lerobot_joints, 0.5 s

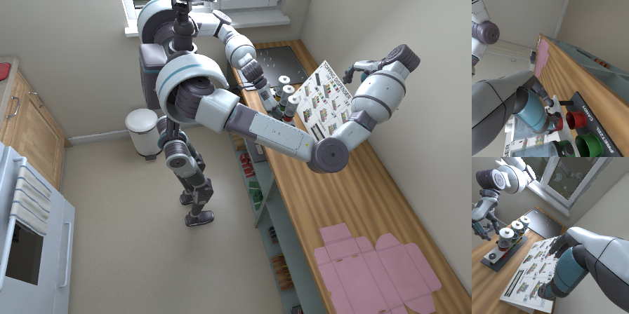R joints 82 44 -52 83 103 -90 -47, 717 -215 1241, 1 0 -100, 7 100 0, 84, tips 22 6 153, 30 110 155, 6 110 155. L joints 67 42 -86 136 27 -53 -8, 464 -69 1015, 64 -8 -76, 12 99 -1, 19, tips 21 -31 154, 23 -85 155, 9 -55 93. Torso joints 563. Base. Camera -142 -871 2012, 25 51 -83, 93 -35 7
{"right_j1.pos": 81.5, "right_j2.pos": 43.5, "right_j3.pos": -52.0, "right_j4.pos": 83.4, "right_j5.pos": 102.6, "right_j6.pos": -89.8, "right_j7.pos": -47.4, "right_grip.pos": 71, "right_thumb_x.pos": 21.6, "right_thumb_y.pos": 5.7, "right_thumb_z.pos": 153.1, "right_index_x.pos": 29.7, "right_index_y.pos": 109.9, "right_index_z.pos": 154.9, "right_middle_x.pos": 5.7, "right_middle_y.pos": 110.3, "right_middle_z.pos": 155.0, "left_j1.pos": 67.0, "left_j2.pos": 41.9, "left_j3.pos": -85.9, "left_j4.pos": 135.7, "left_j5.pos": 26.8, "left_j6.pos": -53.1, "left_j7.pos": -8.2, "left_grip.pos": 16, "left_thumb_x.pos": 21.4, "left_thumb_y.pos": -30.9, "left_thumb_z.pos": 153.5, "left_index_x.pos": 22.8, "left_index_y.pos": -85.1, "left_index_z.pos": 154.6, "left_middle_x.pos": 8.6, "left_middle_y.pos": -54.6, "left_middle_z.pos": 93.1, "t1.pos": 562.8, "forward.pos": 0.0, "left.pos": 0.0, "turn_left.pos": 0.0}

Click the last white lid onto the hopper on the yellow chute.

{"right_j1.pos": 81.6, "right_j2.pos": 43.5, "right_j3.pos": -52.0, "right_j4.pos": 83.4, "right_j5.pos": 102.6, "right_j6.pos": -89.8, "right_j7.pos": -47.4, "right_grip.pos": 71, "right_thumb_x.pos": 21.7, "right_thumb_y.pos": 5.8, "right_thumb_z.pos": 153.1, "right_index_x.pos": 29.7, "right_index_y.pos": 110.1, "right_index_z.pos": 154.8, "right_middle_x.pos": 5.7, "right_middle_y.pos": 110.5, "right_middle_z.pos": 155.0, "left_j1.pos": 66.3, "left_j2.pos": 41.4, "left_j3.pos": -86.1, "left_j4.pos": 132.6, "left_j5.pos": 26.5, "left_j6.pos": -50.9, "left_j7.pos": -9.2, "left_grip.pos": 16, "left_thumb_x.pos": 21.4, "left_thumb_y.pos": -30.9, "left_thumb_z.pos": 154.0, "left_index_x.pos": 22.6, "left_index_y.pos": -85.5, "left_index_z.pos": 154.6, "left_middle_x.pos": 8.5, "left_middle_y.pos": -54.7, "left_middle_z.pos": 93.2, "t1.pos": 562.8, "forward.pos": 0.1, "left.pos": 0.0, "turn_left.pos": 0.0}
